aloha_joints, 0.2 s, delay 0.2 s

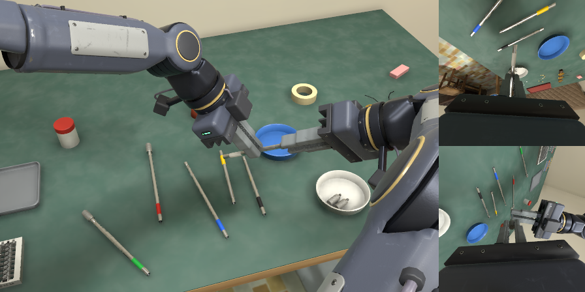R joints 9 59 -5 53 42 81 -50, 629 -141 169, 0 85 -53, -43 48 76, 11. L joints -18 60 -1 64 13 43 101, 628 -76 138, 18 -52 -84, 98 9 15, 7. Torso joints 522. Camera 131 -233 655, 65 29 -70, 38 -92 -2
[-0.323, 1.047, -0.019, 1.114, 0.221, 0.756, 1.761, 0.06, 0.162, 1.023, -0.084, 0.933, 0.727, 1.407, -0.866, 0.10, 0.522]

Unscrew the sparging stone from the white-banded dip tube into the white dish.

[-0.322, 1.048, -0.020, 1.115, 0.220, 0.758, 1.760, 0.00, 0.242, 1.025, 0.095, 0.926, 0.582, 1.371, -1.811, 0.00, 0.522]
